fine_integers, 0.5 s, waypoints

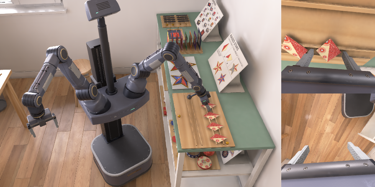R 284 -515 292, 0 0 -100, 0 100 0, 110. L 426 528 29, 22 40 -89, -87 49 0, 82. Base. Camera 1306 -501 1355, -64 36 -68, 51 86 -3
28373,-51532,29178,-1,-31398,-9,11000,42590,52830,2906,-13684,23476,3302,8158,0,0,0

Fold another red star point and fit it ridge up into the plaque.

28387,-51529,29174,3,-31394,-4,11000,42555,52797,2651,-13876,23355,3304,6358,10,-19,-11
